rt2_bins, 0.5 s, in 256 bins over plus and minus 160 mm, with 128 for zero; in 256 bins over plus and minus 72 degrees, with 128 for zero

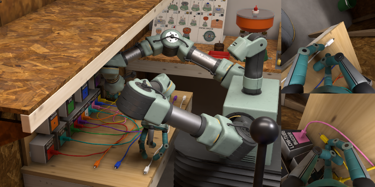R 607 -223 17, 8 -58 -81, -11 80 -59, 15, tips 0 28 101, 8 3 145, -9 5 145. L 322 243 42, 1 59 -81, 1 81 59, 29, tips 0 -28 102, 17 -10 146, -17 -10 146. Base. Camera -33 1433 846, 28 -86 -42, -95 -30 -1

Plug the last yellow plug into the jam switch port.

0 113 126 167 130 129 172 255 128 128 127 128 128 128 128 128 128 128 128 128 128 128 128 202 128 128 128 128 128 128 128 128 128 128 128 128
